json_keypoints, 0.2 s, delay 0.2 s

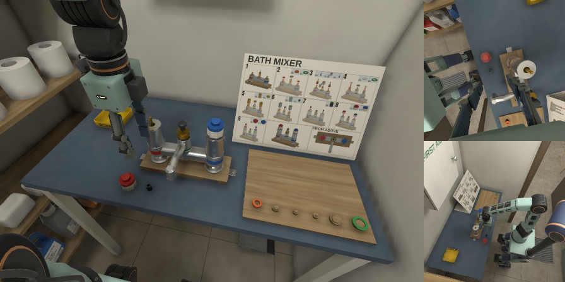R 357 17 185, 0 0 -100, 100 -2 0, 66. Base. Camera 62 -217 528, 69 12 -71, 19 -98 2
{"arm": {"points": [356.9, 16.4, 305.2, 313.9, 17.4, 185.2, 400.2, 16.0, 185.2]}, "base": [0.0, 0.0, 0.000]}

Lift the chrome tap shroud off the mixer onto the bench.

{"arm": {"points": [423.5, 21.3, 337.9, 379.7, 22.2, 218.2, 466.0, 20.9, 217.7]}, "base": [-0.1, -0.1, 0.000]}
